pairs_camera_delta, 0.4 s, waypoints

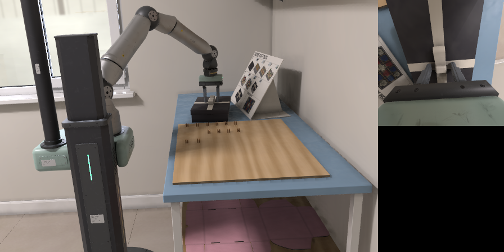R 111 -128 1786, 6 96 29, -99 2 15, 48. Camera 475, -6 -96 -29

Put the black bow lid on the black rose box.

position x=-10 y=-45 z=-20 rotation rx=+0.0 ry=+0.0 rz=-0.1
